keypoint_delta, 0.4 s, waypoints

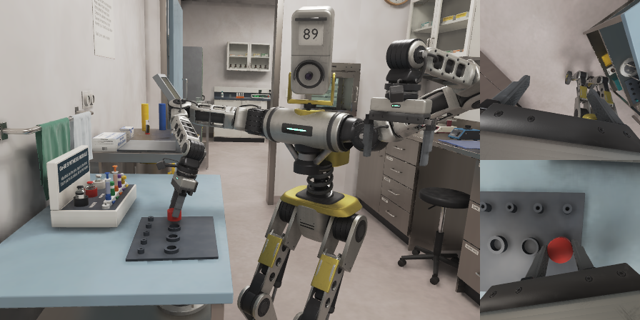R -202 424 1153, -29 95 -12, -37 0 93, 43. L 338 150 789, 0 100 0, -74 0 68, 110. Base. Camera 1268, 1 21 98, 100 -3 0

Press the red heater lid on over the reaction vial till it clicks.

R462432509494501512504500494 L501500500 B500500500
